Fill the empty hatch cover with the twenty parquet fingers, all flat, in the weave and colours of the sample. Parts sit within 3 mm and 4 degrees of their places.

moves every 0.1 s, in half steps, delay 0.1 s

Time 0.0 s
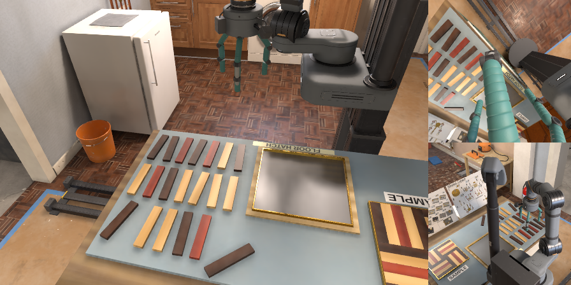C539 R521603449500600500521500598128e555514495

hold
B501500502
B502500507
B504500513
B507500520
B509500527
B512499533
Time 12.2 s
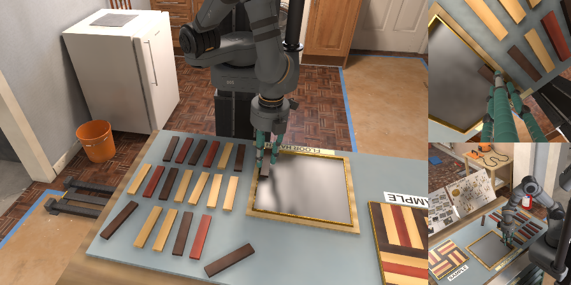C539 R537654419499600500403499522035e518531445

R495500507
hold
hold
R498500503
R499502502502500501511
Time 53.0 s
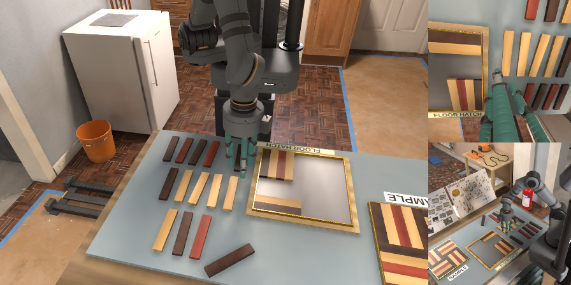C539 R517648407500600499413500451047e504530442

R433500580500568500500
R433502580503568499500
R433504576503566499500
R448508559502556501500
R468510539502540501500
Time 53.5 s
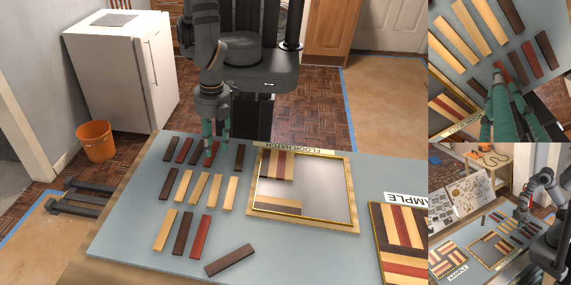C539 R500648427500600499400500507047e493524458

R486508517502522501500
hold
R500500500
hold
R500502500
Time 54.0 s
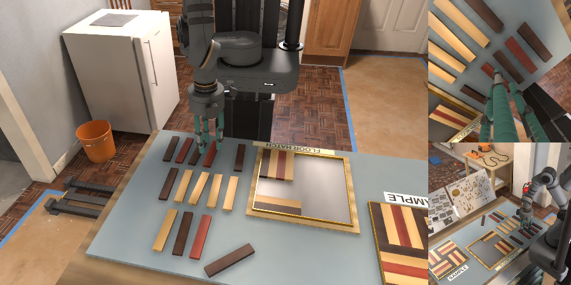C539 R495650432500600500404500526047e491524460

R501516503e502512497
R500530507
R500532507
R502524501
R501514498
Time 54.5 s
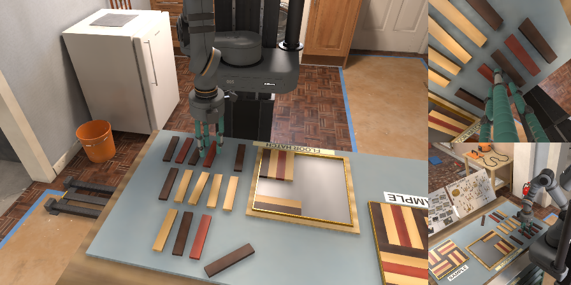C539 R495655433500600500403500526047e491528458

hold
hold
R500500500500500500479
R500500500
hold
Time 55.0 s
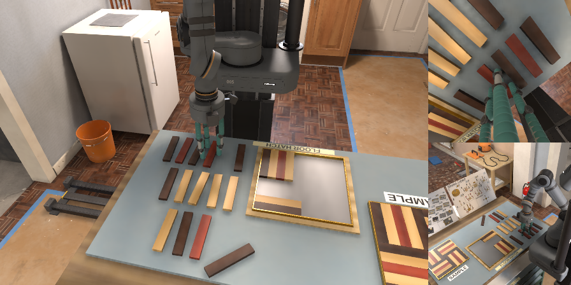C539 R495657433500600500403500526044e491529456

hold
hold
hold
hold
hold
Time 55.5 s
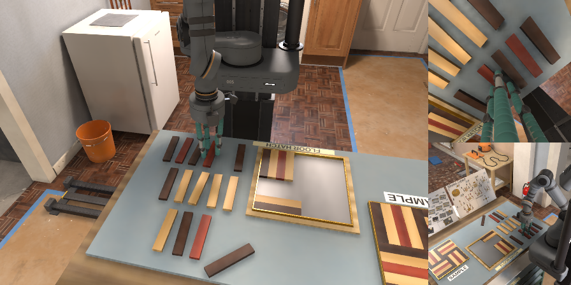C539 R495657433500600500403500526036e491529456

R501482498
R506466495500496500500
R520466482500482500500
R535472466500466500500
R553480447500450500500
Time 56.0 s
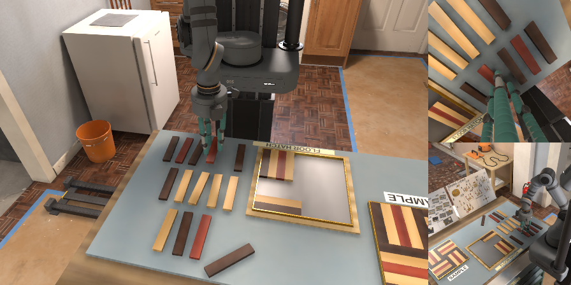C539 R499650430500600500401500517035e492525459

R565488433500440500500
R571494428502434501500
R573498429500432500500
R573500429498432499500
R573500429498432499500
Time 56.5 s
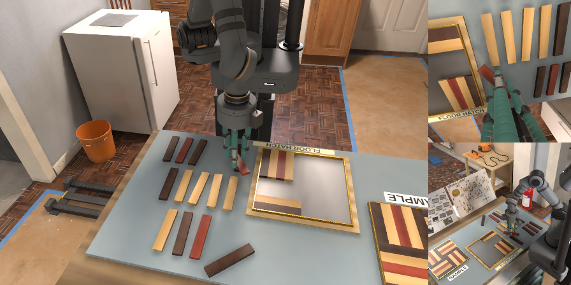C539 R517648412499600501409500458035e502527448

R573500429500432500500
R573502429498432499500
R573504429498434499500
R568506433498436499500
R553512447498444499500
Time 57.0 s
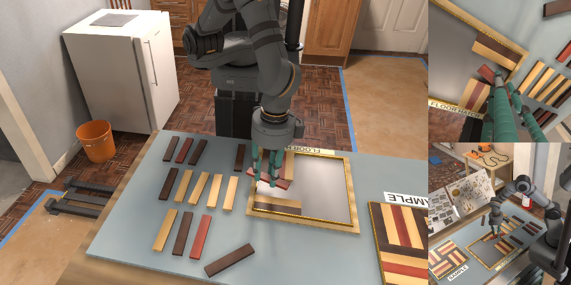C539 R538648393500600501453501412035e516534432

R534514465498458499500e524524475
R516508484498478499500e507518493
Re499506502
hold
hold
